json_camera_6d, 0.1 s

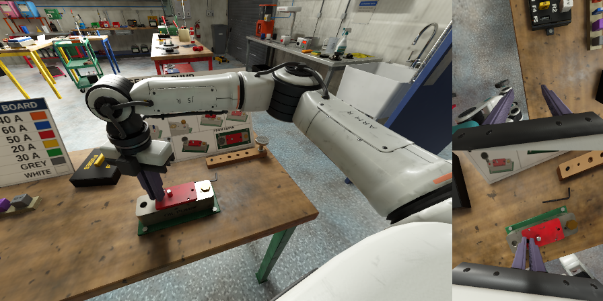R -180 114 436, -1 76 65, 98 13 -14, 8. L -409 219 264, 0 76 65, -30 -62 73, 74. Base. Camera 459, 0 -76 -65
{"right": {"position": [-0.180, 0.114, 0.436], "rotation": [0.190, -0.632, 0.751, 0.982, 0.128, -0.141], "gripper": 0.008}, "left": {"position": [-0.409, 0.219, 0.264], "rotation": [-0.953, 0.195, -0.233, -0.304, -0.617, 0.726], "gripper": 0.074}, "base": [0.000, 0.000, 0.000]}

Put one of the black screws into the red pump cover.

{"right": {"position": [-0.180, 0.114, 0.436], "rotation": [0.522, -0.551, 0.651, 0.853, 0.336, -0.399], "gripper": 0.000}, "left": {"position": [-0.409, 0.219, 0.264], "rotation": [-0.953, 0.194, -0.232, -0.303, -0.616, 0.727], "gripper": 0.074}, "base": [0.000, 0.000, 0.000]}
